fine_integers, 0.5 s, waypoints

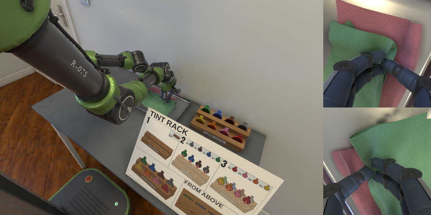R 637 -145 33, 0 0 -100, -99 17 0, 0, tips 0 -14 145, 12 0 147, -12 -1 146. L 636 1 31, 0 0 -100, 99 11 0, 0, tips 0 16 144, 12 3 145, -12 4 145. Base. Camera 50 -463 661, 60 35 -72, 56 -82 7
63717,-14472,3275,20214,-24034,-34,0,0,-1369,14507,1152,-14,14651,-1151,-110,14621,63576,123,3128,-20985,-23337,0,0,0,1641,14418,1151,300,14507,-1152,358,14509,0,0,0

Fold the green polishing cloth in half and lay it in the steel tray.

64543,-14486,3161,20185,-24013,-28,0,0,-511,14178,1151,-647,14379,-1152,-640,14384,64318,102,3006,-20977,-23328,7,57,0,1223,14195,1151,617,14371,-1151,651,14370,0,-5,-1
